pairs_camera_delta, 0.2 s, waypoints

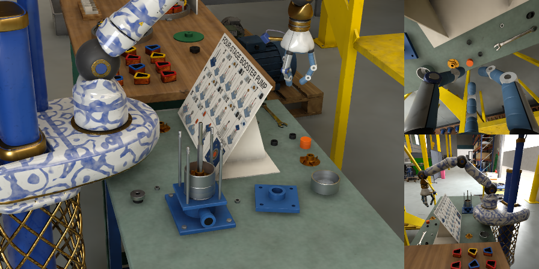R 261 -159 1897, -3 88 46, 62 -35 70, 30, tips 0 -23 147, 20 11 147, -20 12 147. Base. Camera 958, 2 -88 -47

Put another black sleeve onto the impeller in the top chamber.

position x=+4 y=+34 z=+19 rotation rx=+0.1 ry=+7.5 rz=+3.4 grip=-1 thumb thumb_x=+0 thumb_y=+1 thumb_z=+0 index index_x=+0 index_y=+0 index_z=+0 middle middle_x=+0 middle_y=+0 middle_z=+0 | base forward=+0 left=+0 turn_left=+0.0
